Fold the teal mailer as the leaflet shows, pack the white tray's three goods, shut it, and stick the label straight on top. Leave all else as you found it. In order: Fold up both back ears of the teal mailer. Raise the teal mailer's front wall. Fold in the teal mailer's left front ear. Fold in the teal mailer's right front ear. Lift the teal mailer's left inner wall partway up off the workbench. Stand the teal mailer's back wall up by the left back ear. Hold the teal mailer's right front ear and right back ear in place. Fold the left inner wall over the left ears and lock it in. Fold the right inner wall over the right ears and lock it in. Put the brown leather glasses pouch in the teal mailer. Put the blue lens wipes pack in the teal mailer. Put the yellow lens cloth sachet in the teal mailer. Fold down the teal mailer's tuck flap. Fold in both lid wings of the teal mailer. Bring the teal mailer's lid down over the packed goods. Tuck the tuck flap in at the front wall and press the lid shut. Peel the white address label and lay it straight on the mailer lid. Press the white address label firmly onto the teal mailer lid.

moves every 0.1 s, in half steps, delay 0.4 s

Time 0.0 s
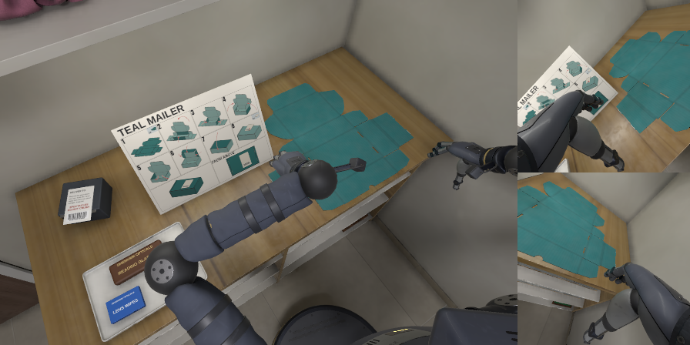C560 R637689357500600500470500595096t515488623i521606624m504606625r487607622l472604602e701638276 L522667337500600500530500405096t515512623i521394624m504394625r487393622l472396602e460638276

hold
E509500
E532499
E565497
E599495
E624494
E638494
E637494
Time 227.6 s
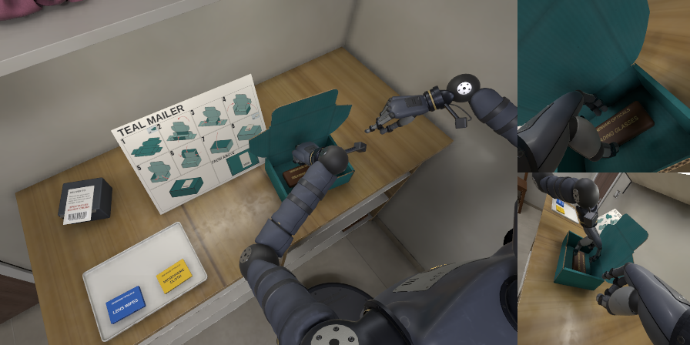C560 R595680387472596500404472501010t518548623i523600626m505547623r490541560l478540554e686651334 L539701370500600501540501408061t516490625i524414626m506415625r490457556l478458551e500678286

L417494436
L416502431500498500500m501500500r500500502
L417500433500498500500
L417500433
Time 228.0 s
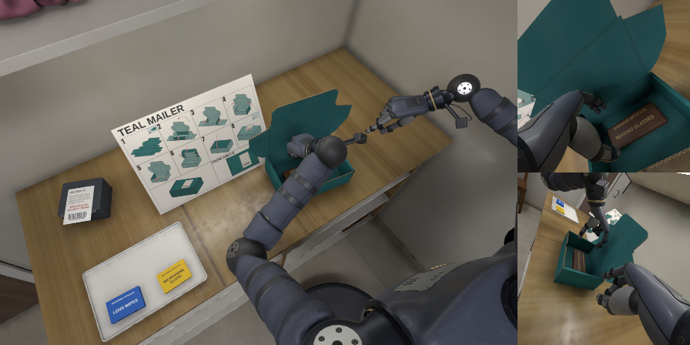C560 R595680387472596500404472501010t518548623i523600626m505547623r490541560l478540554e686651334 L532687364500600501540501408071t515496625i524410626m506411625r490459562l478460555e492672289

L415500433498498500500r500501501
L415502433e439478407
L415502433500498500500e441468401
L415500433500498500500
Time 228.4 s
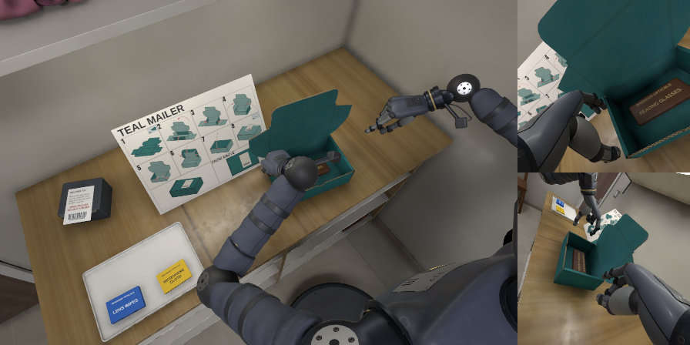C560 R595680387472596500404472501010t518548623i523600626m505547623r490541560l478540554e686651334 L513687350500600501541501409071t515497625i524410626m507411625r490459565l478461559e477672273

L418500432
L417500433500498500500
L415502433500496500500
L415502433
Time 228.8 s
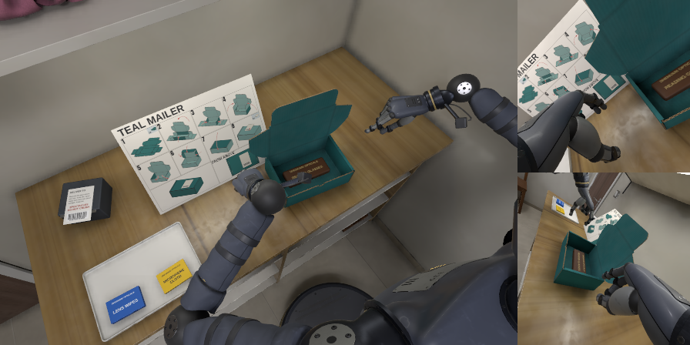C560 R595680387472596500404472501010t518548623i523600626m505547623r490541560l478540554e686651334 L495687335500600501542501409071t515497625i524410626m507411625r490460566l478461559e464668252

L415500433498498500500
L417500435
L421500438500498500500
L423500440e500292466
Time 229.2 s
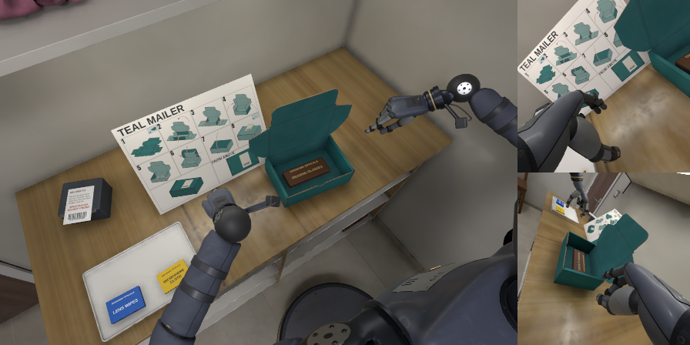C560 R595680387472596500404472501010t518548623i523600626m505547623r490541560l478540554e686651334 L477687320500600501544501410071t515497625i524410626m507411625r490460566l478461559e455656228

L419498438e519316487
L413496433500498500500e531362490
L416498431500496500500e530400494
L416500431e528422499
